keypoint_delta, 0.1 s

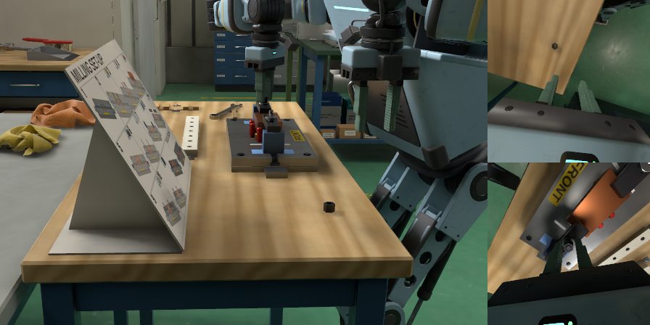R 55 263 1398, 0 100 0, -54 0 -84, 25. L 215 212 904, 0 100 0, 98 0 20, 39. Base. Camera 375, 1 30 95, 100 -2 0

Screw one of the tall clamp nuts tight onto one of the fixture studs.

R500501500480500507521500493
